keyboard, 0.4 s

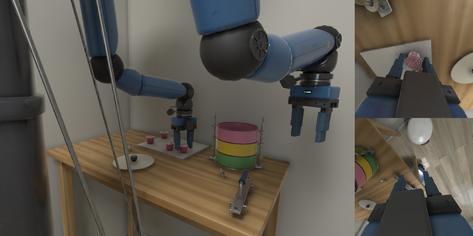R 335 135 524, 0 100 0, 51 0 -86, 50. L 31 278 845, 1 100 0, -86 1 -51, 50. Base. Camera 317, 0 19 98, 100 -2 0

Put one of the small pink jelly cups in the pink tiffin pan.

L> x6
